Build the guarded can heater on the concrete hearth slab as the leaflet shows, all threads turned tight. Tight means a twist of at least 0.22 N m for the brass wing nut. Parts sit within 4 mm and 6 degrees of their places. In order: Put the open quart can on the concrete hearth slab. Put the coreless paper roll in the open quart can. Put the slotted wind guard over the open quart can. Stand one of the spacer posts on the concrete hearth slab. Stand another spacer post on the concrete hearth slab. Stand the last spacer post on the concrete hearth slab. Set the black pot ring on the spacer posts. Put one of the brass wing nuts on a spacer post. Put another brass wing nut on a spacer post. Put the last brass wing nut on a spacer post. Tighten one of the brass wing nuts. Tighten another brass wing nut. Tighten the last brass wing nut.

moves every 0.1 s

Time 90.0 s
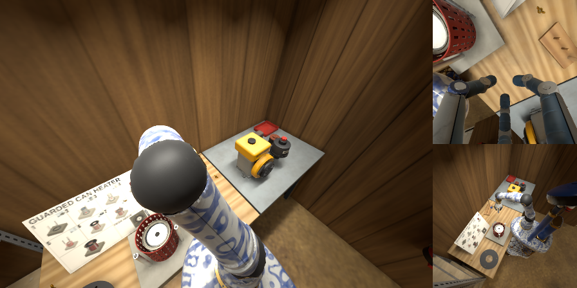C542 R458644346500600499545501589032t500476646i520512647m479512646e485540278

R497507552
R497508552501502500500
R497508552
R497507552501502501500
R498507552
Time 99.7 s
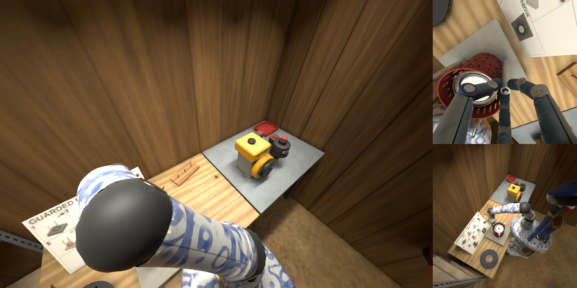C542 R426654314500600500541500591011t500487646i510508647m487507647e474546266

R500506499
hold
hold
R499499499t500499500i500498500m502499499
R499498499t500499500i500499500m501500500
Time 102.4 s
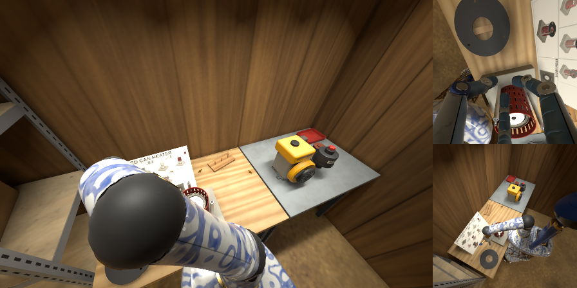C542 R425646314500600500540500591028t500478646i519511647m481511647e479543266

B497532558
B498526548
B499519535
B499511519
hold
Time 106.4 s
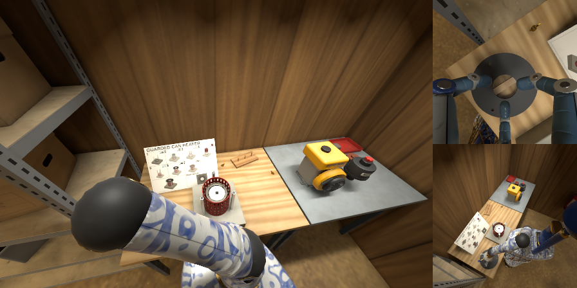C542 R414678321474595517581512558045t500466638i525514632m475515632e464552272

R494518504502509506500t500502496i499500499m501499499
R494519504502509505500t500507496i492496496m508495496
R496519504502508505500t500501498i501500501m499500501
R495515504501508505500t500499499e515505571
R494509506501507505500t500498499i505503502m495503502e510509551
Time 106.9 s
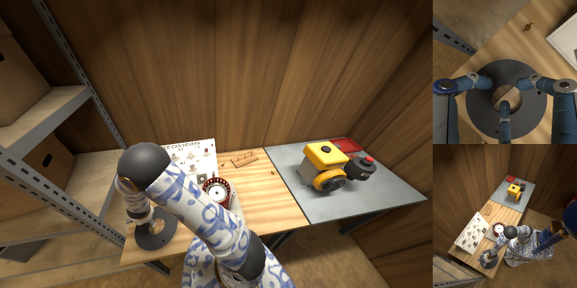C542 R412688322470592525588517544043t500469633i525514632m475514633e465556295

R493510502501506505500e502512531
R494510501501505505500
R496509502500504504500
R497507502500504502500
R498505501501503502500
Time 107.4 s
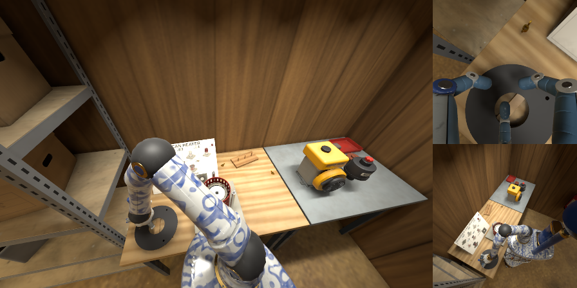C542 R409692324467590529591522537046t500469633i527516632m473515632e464561306

R499503500
hold
R500500500
hold
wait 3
R500500499
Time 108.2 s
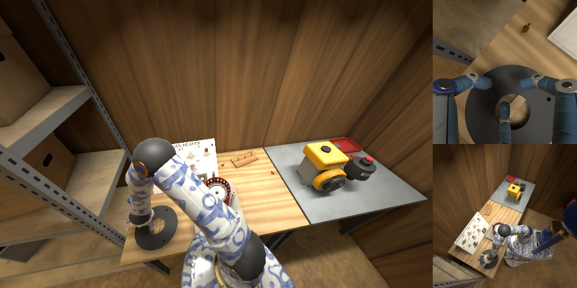C542 R409693324466589530590522536046t500469633i527516632m473515632e464562307

hold
hold
hold
R502509500500501500500
R503518500500502500500
R503521500500502500500
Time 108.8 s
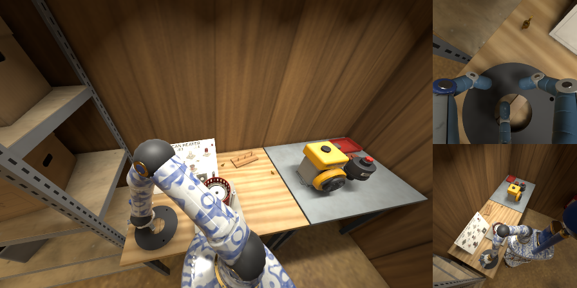C542 R410697324466589531591522535046t500469633i527516632m473515632e463566309

R503521500
R501518500
R498514500
R495509500
R494505501500499500500
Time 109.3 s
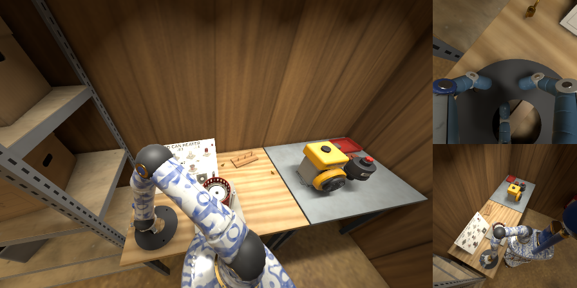C542 R409705324467589531591522534045t500469633i527516632m474515632e459573313

R494503501500495500500
R493502502500491500500
R492501505500488501500
R493500506500485501500
R493500507500485500500
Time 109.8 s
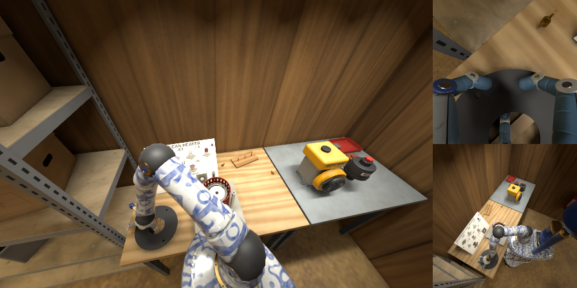C542 R405706325462589524584523550046t500469632i527516632m473516633e460575317

R494500507500488500500
R497500504500494500500
R499500501500498500500
hold
hold
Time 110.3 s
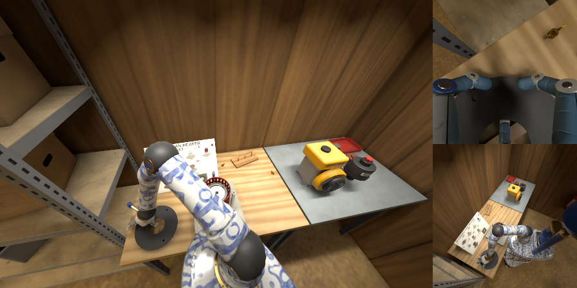C542 R403706327459589519577522559046t500469632i527516632m473516633e462575319

R500501501499500498500
R500501501498500495500m501500500
R500499500498500495500
R499496500498500495500
R499493500498500495500i498499500m503499499
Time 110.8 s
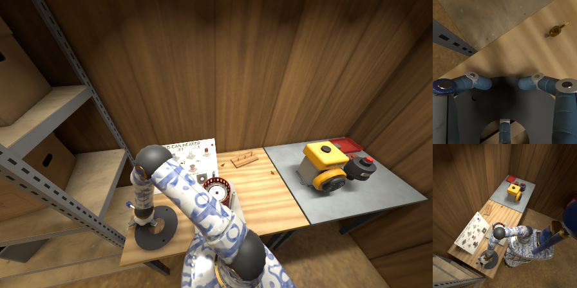C542 R404706327465592516579519559047t500469632i527516632m471517634e458573312

R499488500t500503499i495497498m506496496
R500478500499500498500t500504499i494496498m509495496
R503469500m510494494
R509456499499497498500t500503500m511494494
R516450499499495497500t500501500i500501501m509495495
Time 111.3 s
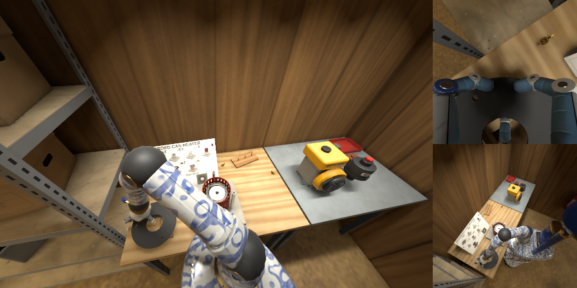C542 R404693327466593515578519560041t500473631i522511629m470517635e461562301

R521449500499494497500t500500501i500501502
R522450500499494497500m507496496
R522452501499494496500t500498501i501502502m506496496
R522451501499494496500t500498501m505497496
R522450501499493497500i502502502m505497496
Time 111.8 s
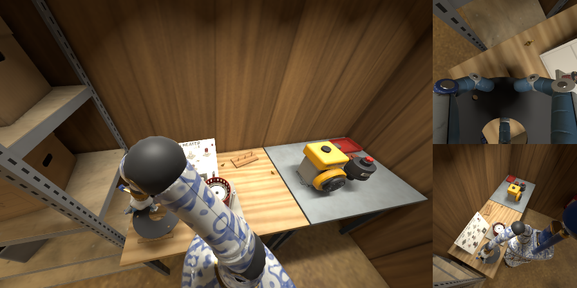C542 R414666327465593512570518569041t500473630i522511630m470517636e478545287

R523451501499494497500t500498502
R525455502499494496500
R527459502499494496500i502503503m505497497
R533468502499494497500m505498497
R539476502499493497500
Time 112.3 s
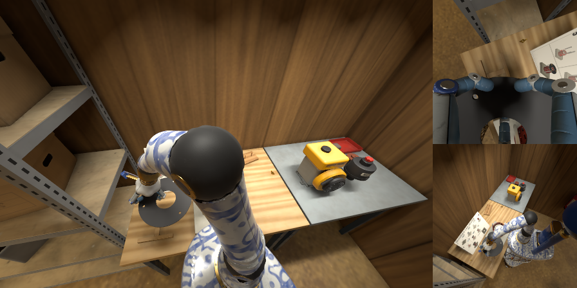C542 R428644328464593507562518577042t500473631i522512630m470517636e500535280

R545485502499493497500i503502502
R549493503499494497500
R552497503499494496500
R554498502499493496500
R554499503500493497500
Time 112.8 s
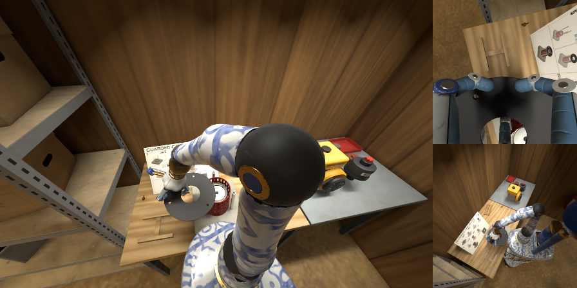C542 R454640328463593502551518584043t500473631i522513630m470518636e520533277

R553499503500494497500
R553499503499494496500
R553499503499493496500
R551500503500494496500
R545500502500495496500
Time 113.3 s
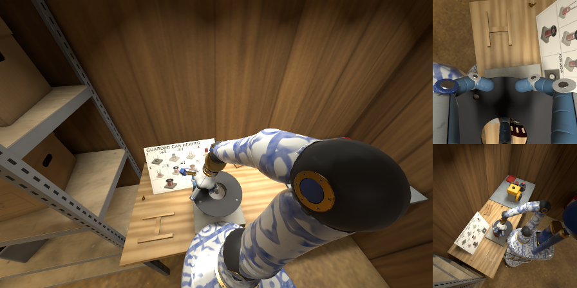C542 R482640329462593498541518589043t500473631i522513630m470518636e535534271

R529503502500496496500e504501500
R513506502500497496500e495499506
R505506502e492499506
Re494500503
hold
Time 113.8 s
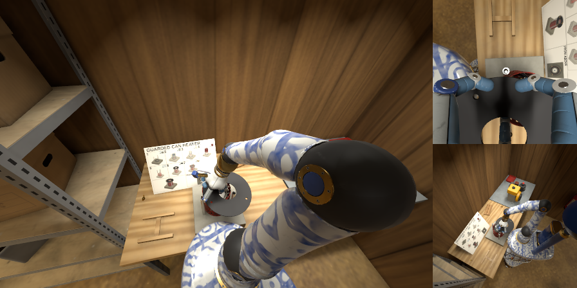C542 R491643330463593496537519591043t500473631i522513630m470518637e536535272

R501498501500500496500
hold
R500499501501500496500
R501498500501500496500
R501498500
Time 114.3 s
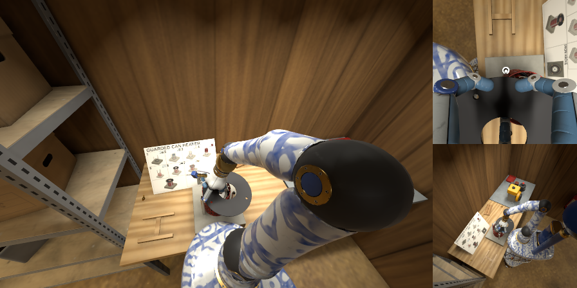C542 R491643330465594496537518591043t500473631i522513630m470518637e536534272

hold
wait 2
R500498501
hold
hold
R501499501
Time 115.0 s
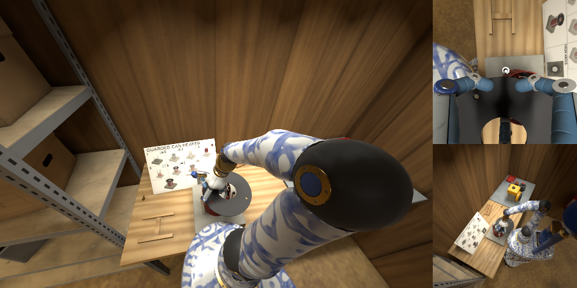C542 R490643330465594496537517591043t500473631i522513630m470518637e535534272

hold
hold
R495499506500500495500
R489502512500500493500
R483505517500500492500
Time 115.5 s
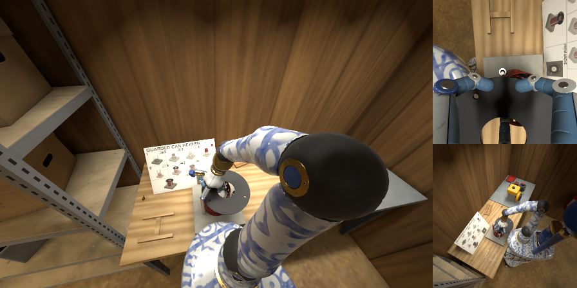C542 R488644332468595496538517591043t500473631i522513630m469518637e529533275

R482506518500499493500
R483507517
R485508516501500496500
R491507511
R497506505
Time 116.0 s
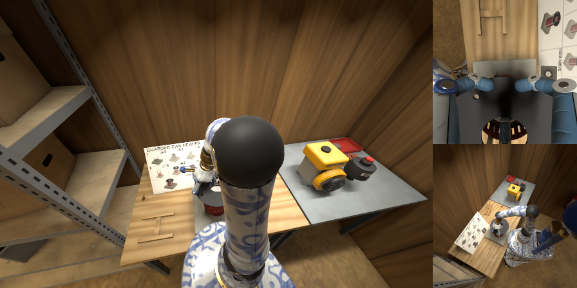C542 R480649341473596496538515591043t500473631i523512630m470518637e509534284

R500505501
R501504500
R500502500500498498500e490503503
R499500500500495498500e490503503
R498499499500494497500
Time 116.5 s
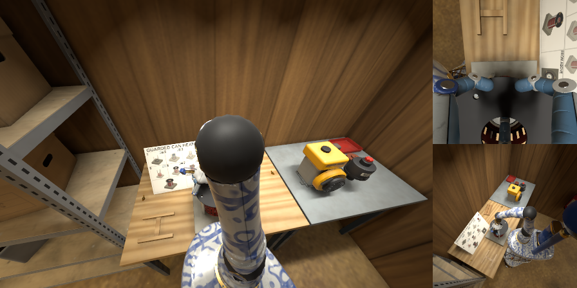C542 R479652341472596494535515593043t500472631i523513630m470518637e504535286

R499499499501495497500
R500500500501498498500
R501502501500501499500
R502504501500503501500
R503506501500504502500t500497501i504503502m503498496
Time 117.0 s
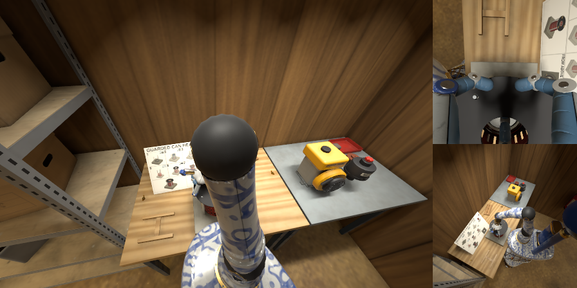C542 R479654341471595494533516593043t500472632i523512631m471517635e503536287

Rt500499501i501502502m503497497
R501503500500501502500t500498500i503503501m501498497
Rt500499500
Ri503503502
R500500500500500498500i503503502
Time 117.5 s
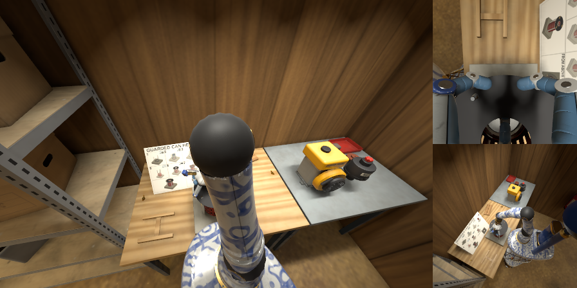C542 R479655341467594495534517592045t500469632i526514631m473516633e502536289

R500498500500500496500
R500497500502500494500
R499496500503500493500i503503502
R500494500503501494500i504503502m503497497
R501495501502503496500i504503503
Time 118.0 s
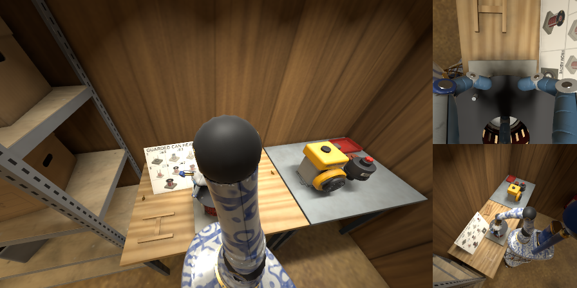C542 R479654341475597498535511593048t500469632i526515631m470518635e505535286

R502497501501504497500
R502498501500505498500i505503504m506495494
R502498501500505498500t500499502m507495494
Rm508494493
hold
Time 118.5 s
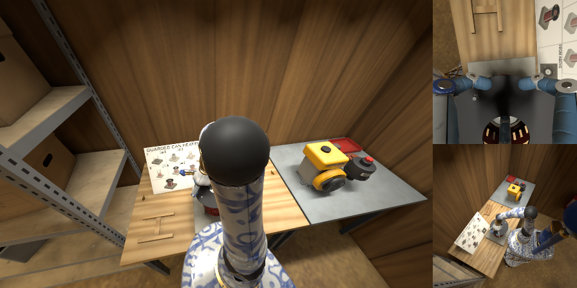C542 R480654341475597500542511590048t500469632i526516632m470518635e506535285

Ri505502503m508494492
Rm509494492
R501498500
R502497501499500499500m509494492
R502497501498500501500
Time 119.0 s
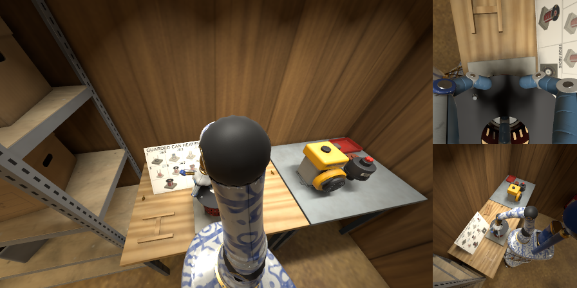C542 R480654341474597500542512590049t500469633i529516634m471516634e506535285

R501498501497499501500t500499501i501501501m510494491
R500499501498498500500
R500500500499496499500i500501501m510494491
R500500500500495498500
R500500500500498498500i499502501m511495491
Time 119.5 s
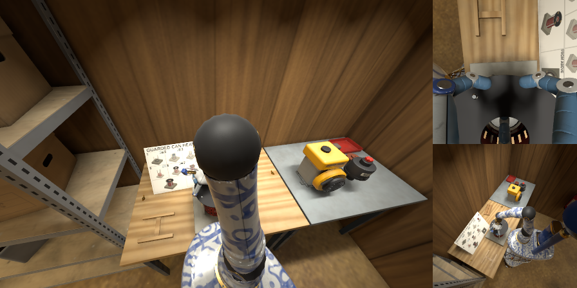C542 R480654341470595495537516591049t500469632i529516633m471515633e504535287

R501502500500501499500i499501501
R502504500500502500500i498501501
R502504500500502501500
Ri497501500m511494491
R502497500t500499502m512494491
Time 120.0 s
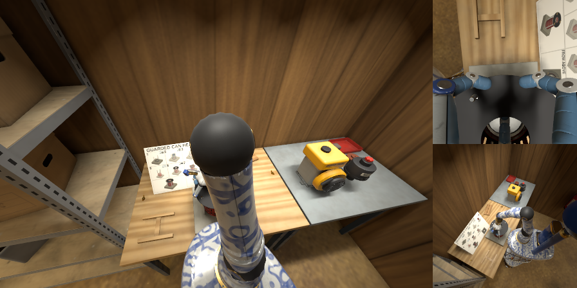C542 R480656341466594496539518590049t500469632i529516634m472516633e502536289

R501496501
R501497501i496501499
Rt500500502
R502496500501501501500i495501500m512494491
R503494500501501504500i496501500
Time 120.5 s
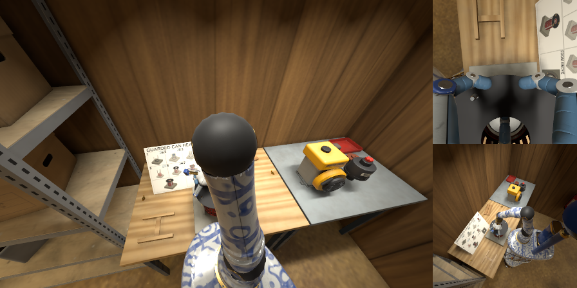C542 R480655341464593496539519590047t500469633i527516632m472516633e504536289

R504495499m513493491
R503500498500501501500t500500501
R504501498500501502500
R504501499499500503500
R503503499499499503500t500500501
